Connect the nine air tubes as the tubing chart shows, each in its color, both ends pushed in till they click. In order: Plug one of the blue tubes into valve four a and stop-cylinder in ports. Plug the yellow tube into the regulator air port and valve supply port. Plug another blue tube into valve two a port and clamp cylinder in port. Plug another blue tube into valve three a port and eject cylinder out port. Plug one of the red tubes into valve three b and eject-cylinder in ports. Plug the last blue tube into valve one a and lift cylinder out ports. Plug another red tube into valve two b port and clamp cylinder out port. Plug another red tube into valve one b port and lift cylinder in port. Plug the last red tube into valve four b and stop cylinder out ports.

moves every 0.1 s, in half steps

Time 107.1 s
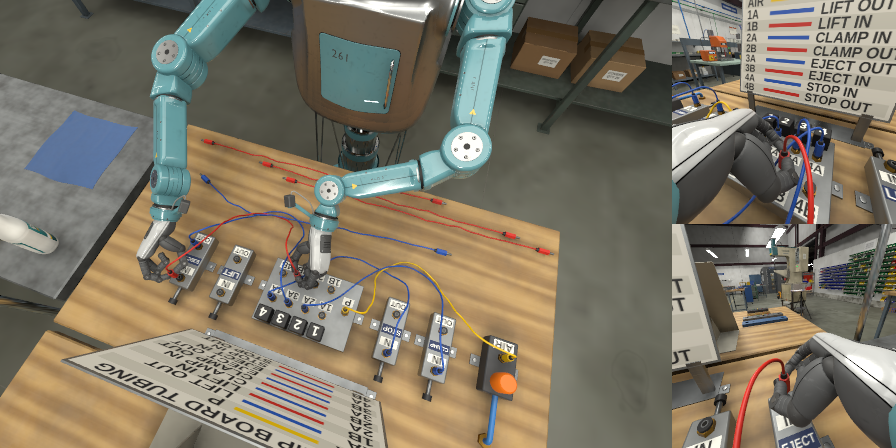C565 R406683300537570439419493442003t518534607i518558608m506545562e408631413 L476684301439572469458504591002t518466607i518442608m506455562e564633352

R501506501503500497500 L500510500500500503500
R500508500 L501512501
R500512500 L501512501501500501500
R501514501 L500512500
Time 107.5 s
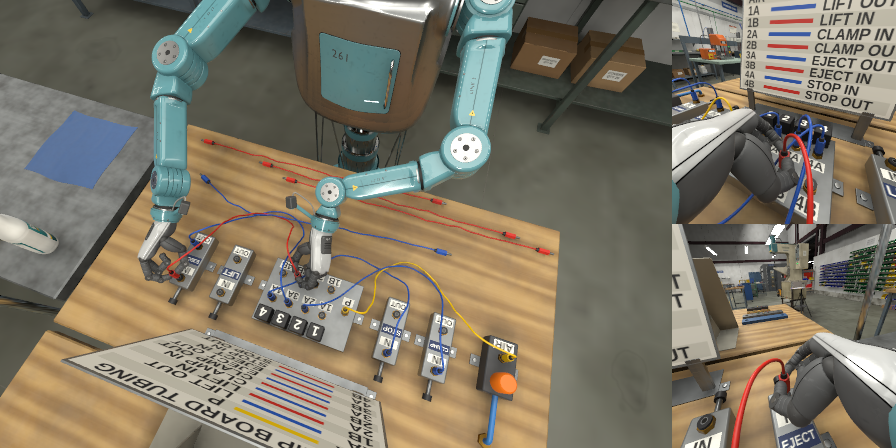C565 R406684300538570440419494442003t518534607i518558608m506545562e409631413 L476686301438572469458503591002t518466607i518442608m507455562e564634352

R501514501 L500514500t501486492i503513492m500500501
R500518500t501513493i502488493 L501518501t501483491i503516491
R500520500503500500500t501515491i503486491 L501520501501498499500t502481489i504518489
R499522501t501517490i503484489 L501522501t502479487i505519487
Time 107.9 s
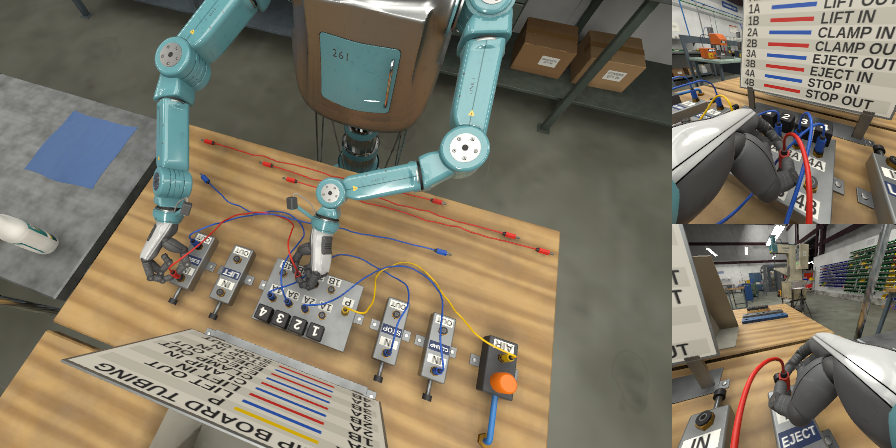C565 R406686300538570440419494442003t519534606i518558608m506545562e410632412 L476687301438572468458503591002t518466607i518442609m506455563e564635353

R499522501t501519489i504481488 L500520500503500497500t502477485i505522484
R499516501503502500500t501521487i504480485 Lt502475483i505523482
Rt502523486i504478484
hold
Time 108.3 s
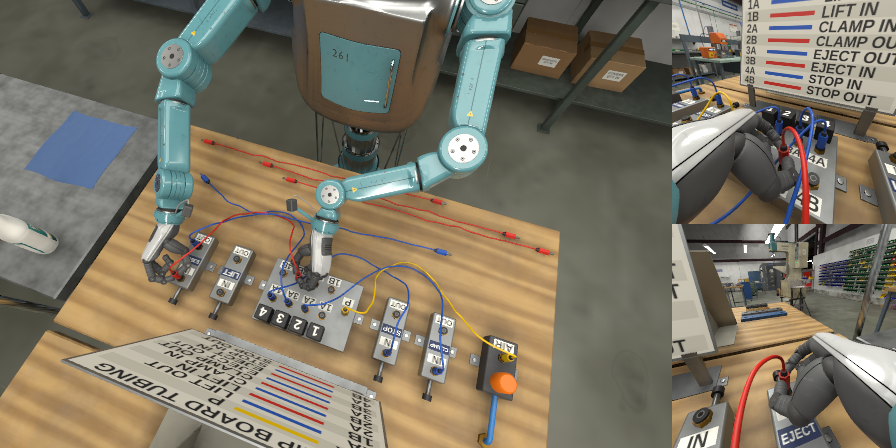C565 R406687300538571440418495442002t518534606i519558608m506545562e411633412 L476688301438572469458503591002t519466606i519442609m506455563e563636353

Lt502475484
R500512503t502523485i505478483
L499518501
L499526501
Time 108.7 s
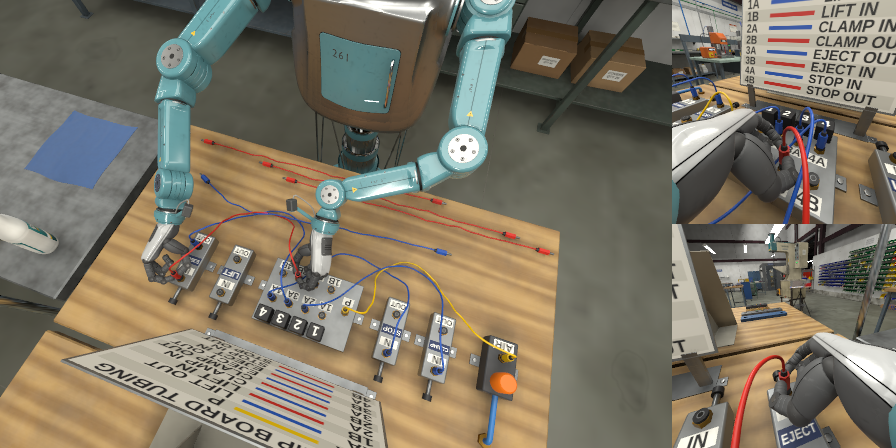C565 R406687300538571440418495442002t518534606i519558608m506545562e410633412 L476688301438572469458503591002t519466607i519442609m506455563e563636353

L499530501e491506502
L500528503504500499500
L500522503
hold
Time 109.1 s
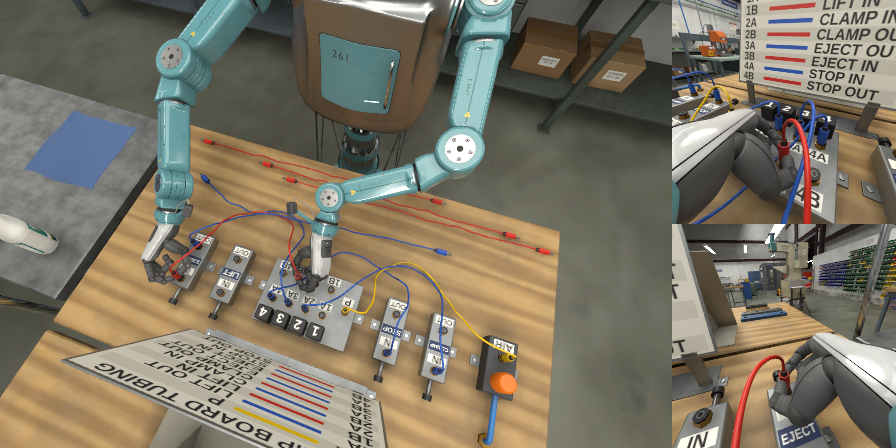C565 R406687300538571440418495442002t518534606i519558608m506545562e410633412 L476691301438573469458502591001t520465606i519442608m506455563e562636353

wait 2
R499508501t501512494i502487493 L500514503t501479486i504521485m500500501
R500504500500500500500t500500501i500499500 L499512501t499490495i501510493m500501505
R501502501t500499500i500501500 L499510501500500500500t498502500i499497498m500501509
R501500501t500498500i500502500 L501508501t498508501i499492500m500499507
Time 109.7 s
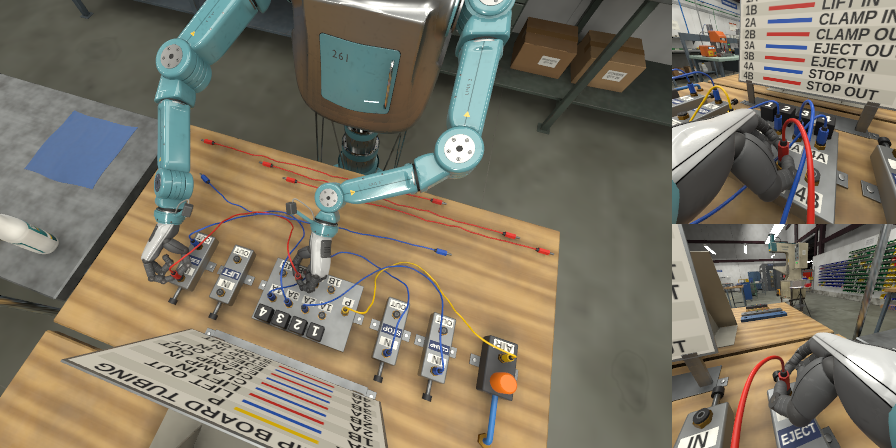C565 R406687301538571440418494442003t518534607i518559609m506545562e410633413 L476691301438573469458502591001t520465606i518441607m507456568e562636354

R500490500500500497500t500497500i500502500 L501494501501500504500t497509501i499491500m500500506
R501480499500500494500t500497500i500503500e492478500 L499472499501500507500t498508501i499492501
R507474499500500492500t500494500i500507499m500499504 L493462501501500507500t499502500i499497501m500501503
R513476499500500492500t499497500i499505499m500498507 L487466504501500507500i500500501
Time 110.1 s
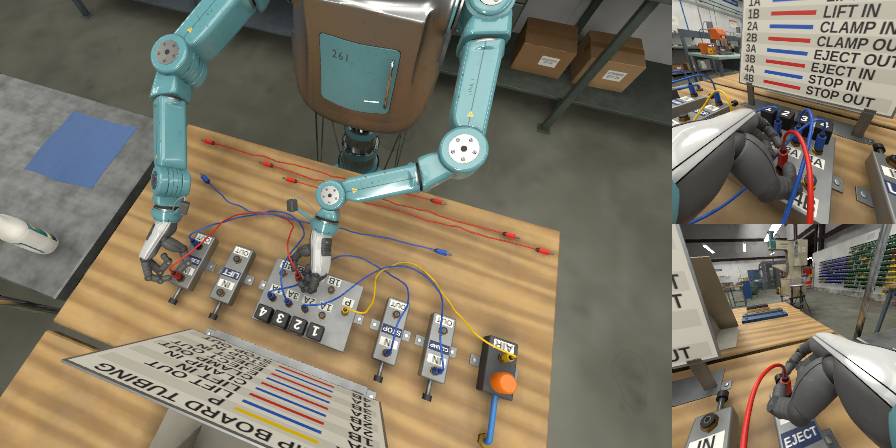C565 R407683300540569440418498442009t518530606i518563608m506545563e408630413 L475687301436571470458500591014t517474607i517432608m507456574e564635353

R522484504500500492500m500498508 L479478516501500507500i500502500
R529490508500500494500m500500506 L476486524501500507500
R529496514m500501505 L480496529
R521502514 L486502523
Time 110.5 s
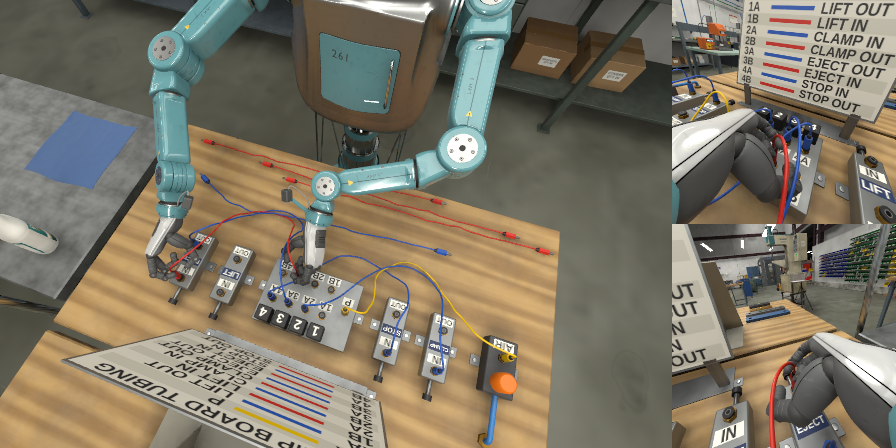C565 R412681302543568440418501443012t517528606i517566608m506543572e407630415 L471683306433568470458498591013t517473607i517433608m507457575e562635353

R508512506m500500502 L494512511e497518508
R500520500m500500501 L499520501e499524511
R496524498501500499500 L501526499
R493530498504500499500 L503532497504500499500t500498499i500503499m500500499
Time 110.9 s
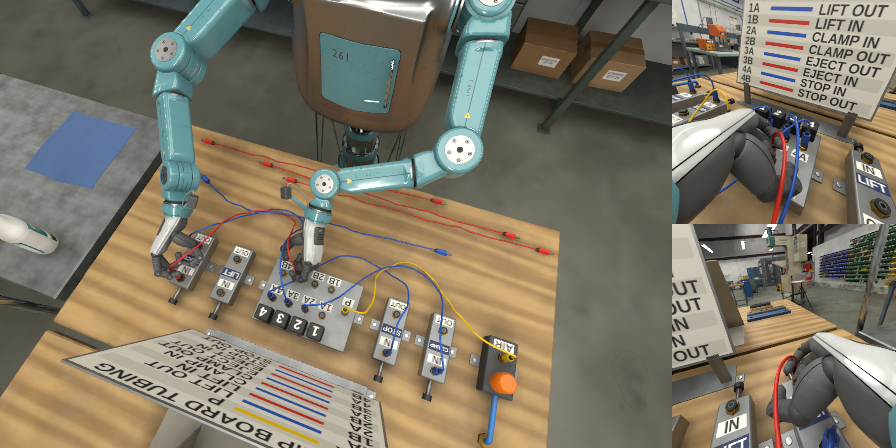C565 R413683303543568440418501443012t517528606i518566608m507543573e407632415 L471684307433567469458499591012t517473607i518434607m507457574e562638355

R496536498m500500501 L503540497t500499500i499500501m500500501
R499544499507500499500 L501548499507500499500i499499501
R500550500m499500502 L501554499509500498500t500501500m499499503
R500556500 L501560499
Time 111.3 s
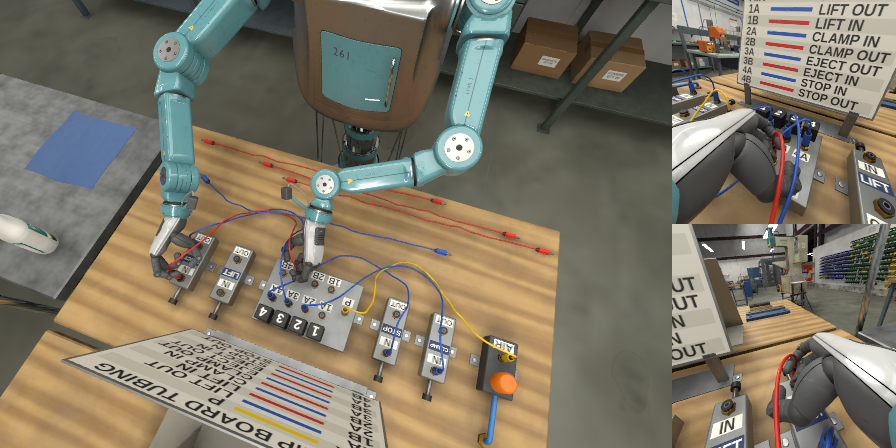C565 R412683303542568440418499442011t517528606i519565606m506543573e408632414 L471685306434568469458500591010t517472607i519436606m506457572e561638355

R499556499509500495500i498502502 Li498497503
Lm500499504
Ri497503502 Li497496503
L500558497i497495504m501499505
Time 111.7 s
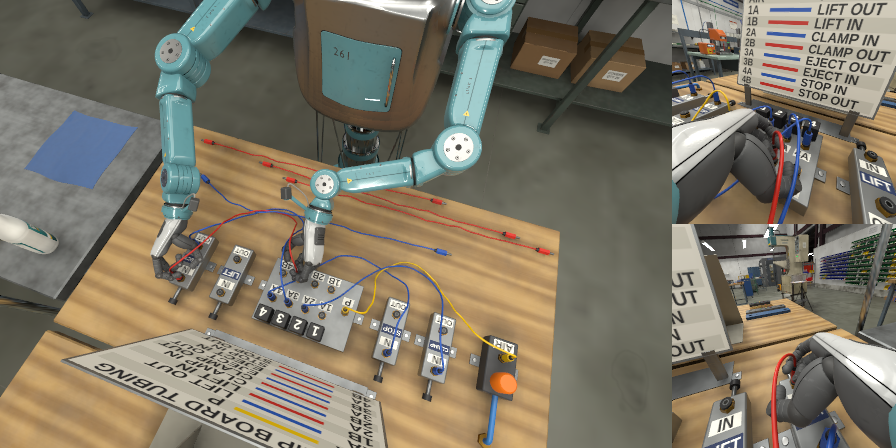C565 R412685303542569441419499442011t517528606i519564607m506543574e409632413 L471685307434569469458501591010t517472606i519436606m505457573e561639355

Ri497504502 Li496495504
Ri496504502m501501502 L500554497i496495504
Ri496505502 L499534499507500505500m500499502
Ri496505502 L497518500505500506500i495496503
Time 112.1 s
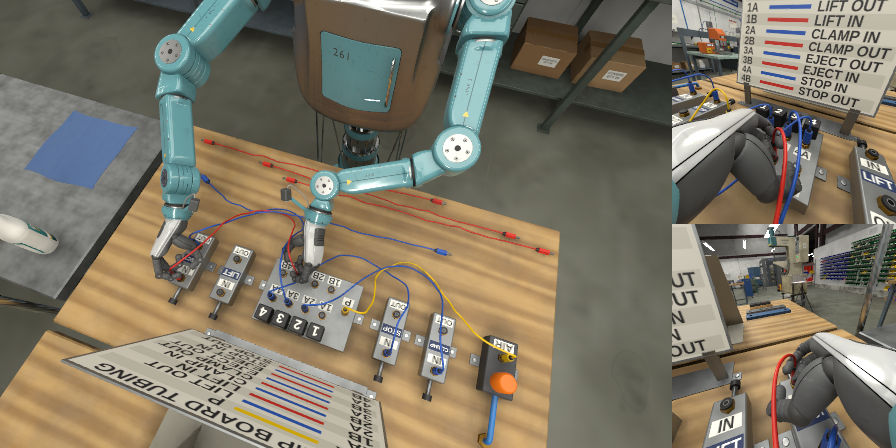C565 R412685302541569441419499442011t517528606i518564607m507543573e409632413 L471686307434569469458501591012t517472606i519433607m506456576e561639355

Ri495505502 L497502500i495497503e507496496
L499490499506498503500e507490493
Ri495506502 L503488486503498503500i497501500m500500499e510490493
Ri495507503m499502504 L508492473m500500498
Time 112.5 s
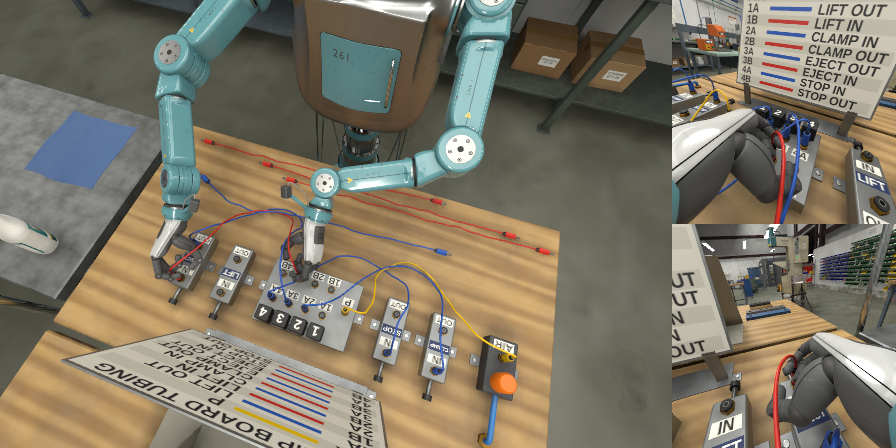C565 R412684302541569441418499442010t517528606i518564607m507543573e409632414 L471683307433568470458499591015t517472606i516430611m506455577e562638354

Ri495508503 L509498468i499503498
L508504471i500503497m500501498
L504504480i500503498
Ri495508503 Li500502499
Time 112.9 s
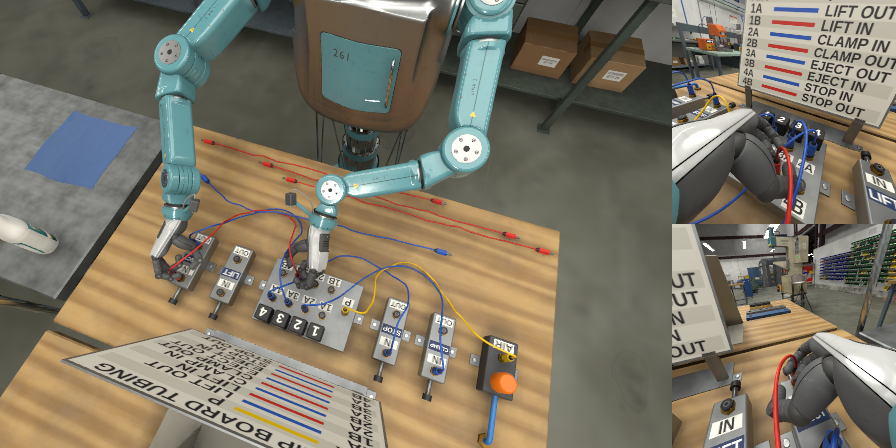C565 R412684302541569441418499442011t517528606i518564607m507543573e409632414 L474683302432567470458498591013t517473606i517433608m506456574e564637354

Ri495509503m499502504
L495506494
R497546506 L497504494
R498532504505500493500i495509503 L503496497
R498516504i495509503m499501504 L511482501
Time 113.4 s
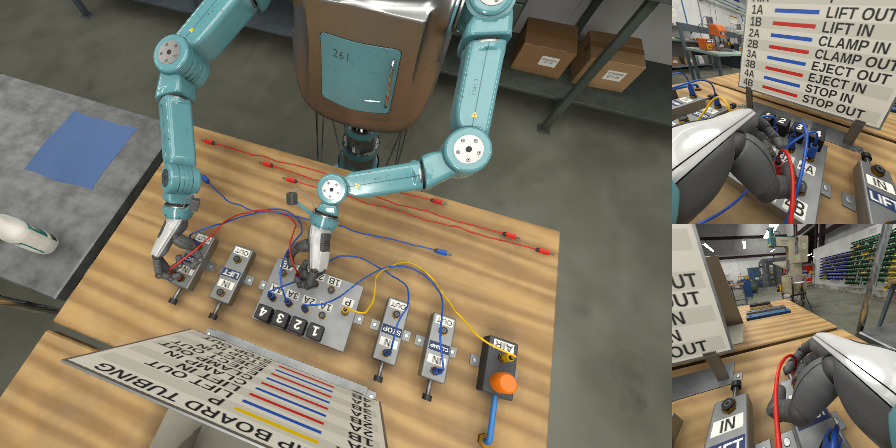C565 R413684302541569441418499442012t517528606i517566608m506544575e408633414 L474681302432567470458498591012t517472606i517434608m506457574e565637353

R496498501502500493500 L524468508
R492482497499500493500e492480500 L538456515500502494500e545472484
R479476489m499500501 L539438513501506483500e538450479
R471476489i498499499m500500499 L538428512503510470500e528436477
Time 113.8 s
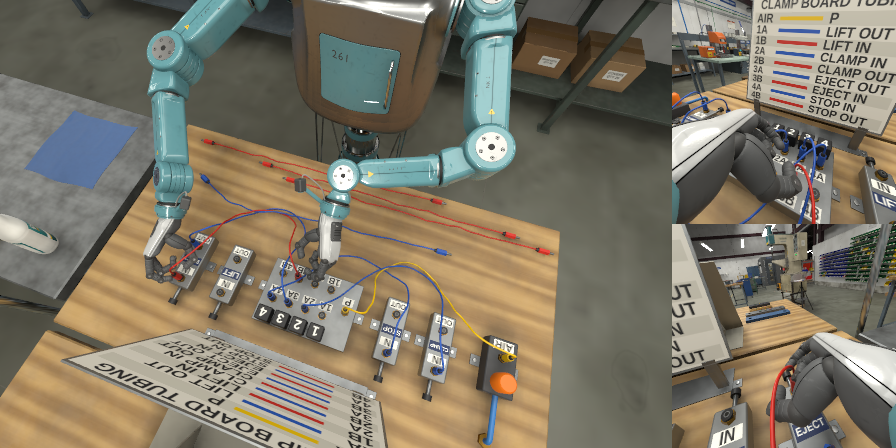C565 R410680301543568440418501442016t517528606i516574611m505544578e407629414 L482670305437573472460501592012t517472606i517434608m506457574e573631350

R469480501i501493497m500500498 L543434512503512462500e525436480
R467476517501500501500 L556454511505514458500e529442484
R464462538504500504500i501494498m501499498 L572476513503516456500e540450491
R467448549511498509500 L586494517503516456500e548460497
